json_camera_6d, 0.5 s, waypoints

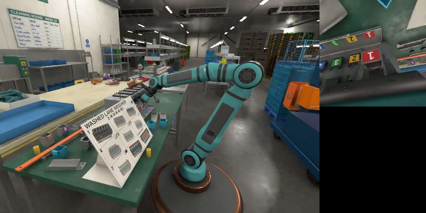R -150 -1 1139, -57 71 41, -26 33 -91, 49. Base. Camera 531, 2 -94 -34
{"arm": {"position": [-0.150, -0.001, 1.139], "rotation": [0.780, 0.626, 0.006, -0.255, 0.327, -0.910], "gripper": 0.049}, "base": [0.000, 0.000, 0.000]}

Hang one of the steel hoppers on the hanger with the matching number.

{"arm": {"position": [-0.155, 0.004, 1.142], "rotation": [0.779, 0.627, 0.007, -0.256, 0.328, -0.909], "gripper": 0.039}, "base": [0.000, 0.000, 0.000]}
